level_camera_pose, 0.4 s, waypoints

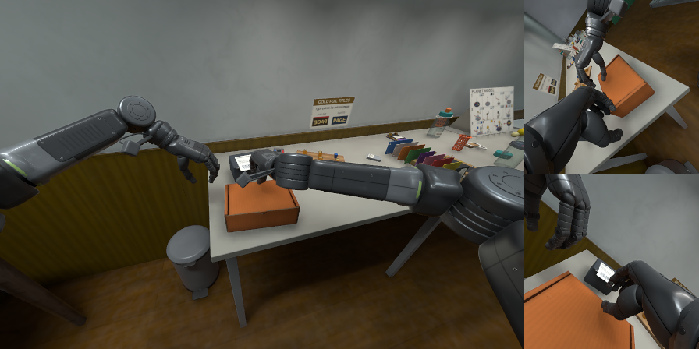R -16 324 465, -17 89 43, -33 -46 82, 26, tips 15 26 124, 21 67 125, 4 67 125, -12 67 122, -28 70 109. L -179 309 424, 2 99 11, -99 3 -12, 36, tips 15 -21 125, 21 -72 125, 4 -72 125, -12 -73 122, -28 -75 110. Base. Camera 445, 0 57 82, 100 0 0
R496581366483589543467454582026t500500500i500500500m500500500r500500500l500500500 L455577356502599511401503488036t500500500i500500500m500500500r500500500l500500500 B500500500

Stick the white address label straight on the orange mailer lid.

R492585385476572566475430567026t500500499i500500501 L450577353502600501401502485036r500499500
